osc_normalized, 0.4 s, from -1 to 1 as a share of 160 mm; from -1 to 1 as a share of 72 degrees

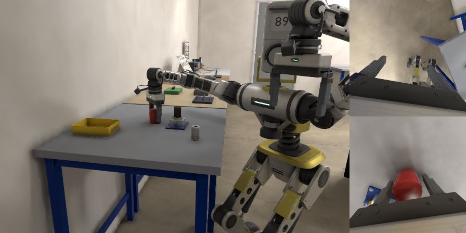R 380 -412 27, 0 0 -100, -9 -100 0, 76. L 401 323 229, 0 0 -100, 0 -100 0, 110. Base. Camera 970 675 365, -52 -81 -26, -84 54 0

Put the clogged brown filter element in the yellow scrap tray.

[-0.007, 0.016, 0.393, 0.001, -0.021, -0.017, -0.16, 0.000, 0.000, 0.000, 0.000, 0.000, 0.000, -1.00, 0.000, 0.000, 0.000]
